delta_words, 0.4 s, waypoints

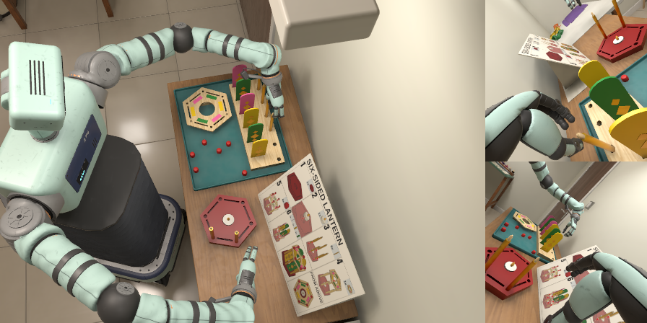R 30 1239 206, 5 95 32, 28 -32 90, 81, tips 13 -10 103, 18 89 104, 3 90 105. L 123 1271 726, 0 100 0, -45 0 89, 23, tips 12 -21 105, 20 -57 106, 5 -57 105. Base. Camera 1439, 1 92 39, 100 -2 0

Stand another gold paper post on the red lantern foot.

R right 0t500500500i500500500 L down 40 away 1 tipaway 0 close 11t501494500i500508500m500506500 B500500500
